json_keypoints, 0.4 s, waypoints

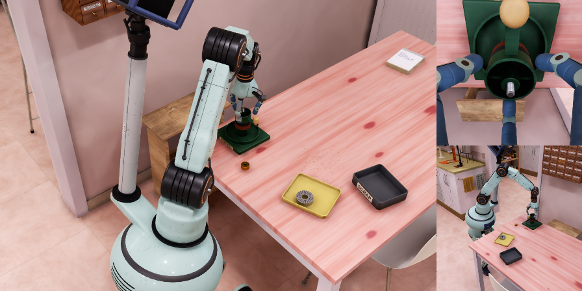R 404 255 858, 0 0 -100, -86 50 0, 66, tips 0 -41 146, 35 21 147, -36 20 146. Base. Camera -628 -840 2056, 48 57 -67, 77 -64 0
{"arm": {"points": [403.4, 255.0, 978.1, 440.7, 232.9, 858.2, 366.4, 276.2, 858.0], "thumb": [0.0, -41.0, 146.3], "index": [35.5, 20.5, 146.6], "middle": [-35.7, 20.5, 146.4]}, "base": [0.0, 0.0, 0.000]}

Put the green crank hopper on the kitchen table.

{"arm": {"points": [403.0, 254.4, 973.5, 438.3, 234.2, 853.6, 368.8, 274.5, 853.3], "thumb": [0.0, -37.0, 146.3], "index": [31.4, 18.5, 146.6], "middle": [-31.7, 18.5, 146.4]}, "base": [-0.2, 0.0, 0.000]}
